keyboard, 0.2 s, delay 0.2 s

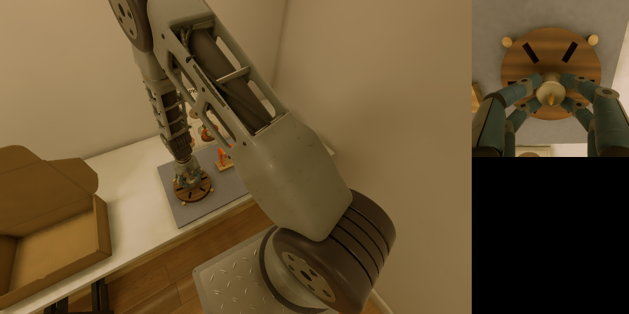R -194 675 422, 0 100 0, -87 0 -48, 22, tips 19 -18 147, 18 20 146, -18 21 147, -18 -20 147. Base. Head -27 51. Camera 746, 0 78 63, 100 0 0

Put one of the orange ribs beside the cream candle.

> d1 r18 w1 z13 thumb 0 2 0 index 0 -3 0 middle 0 -3 0 ring 0 1 0
